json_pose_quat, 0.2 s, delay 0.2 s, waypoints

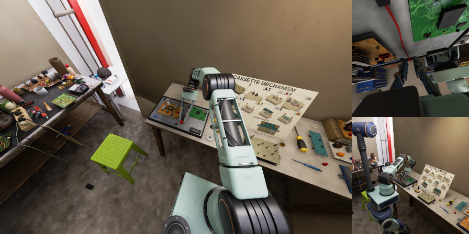R 416 284 857, -76 -1 -64, 2 -100 -1, 19. Base. Camera -11 163 1462, 56 22 -80, 37 -93 0
{"arm": {"position": [0.416, 0.284, 0.857], "rotation": [0.001, -0.907, -0.010, 0.422], "gripper": 0.019}, "base": [0.000, 0.000, 0.000]}

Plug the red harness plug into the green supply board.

{"arm": {"position": [0.426, 0.290, 0.889], "rotation": [0.000, -0.957, -0.006, 0.290], "gripper": 0.001}, "base": [0.000, -0.001, 0.000]}
